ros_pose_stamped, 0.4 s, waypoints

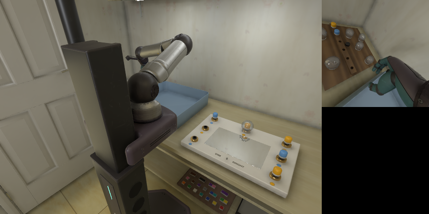R 519 478 169, 0 0 -100, 83 55 0, 35, tips 15 22 124, 24 72 125, 6 72 125, -10 40 66, -22 39 60. Base. Camera -313 -433 606, 64 59 -49, 66 -75 -5
pose: {position: {x: 0.5190, y: 0.4783, z: 0.1686}, orientation: {x: 0.473, y: 0.881, z: 0.000, w: 0.000}}
gripper: {position: 0.0352}
thumb: {thumb_x: 0.0147, thumb_y: 0.0216, thumb_z: 0.1242}
index: {index_x: 0.0237, index_y: 0.0719, index_z: 0.1255}
middle: {middle_x: 0.0060, middle_y: 0.0719, middle_z: 0.1251}
ring: {ring_x: -0.0098, ring_y: 0.0400, ring_z: 0.0662}
little: {little_x: -0.0215, little_y: 0.0388, little_z: 0.0596}
base: {forward: 0.0000, left: 0.0000, turn_left: 0.000}

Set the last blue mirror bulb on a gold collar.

pose: {position: {x: 0.5190, y: 0.4784, z: 0.1684}, orientation: {x: 0.473, y: 0.881, z: 0.000, w: 0.000}}
gripper: {position: 0.0356}
thumb: {thumb_x: 0.0144, thumb_y: 0.0218, thumb_z: 0.1239}
middle: {middle_x: 0.0067, middle_y: 0.0723, middle_z: 0.1253}
ring: {ring_x: -0.0098, ring_y: 0.0401, ring_z: 0.0657}
little: {little_x: -0.0213, little_y: 0.0387, little_z: 0.0597}
base: {forward: -0.0010, left: 0.1128, turn_left: -0.002}
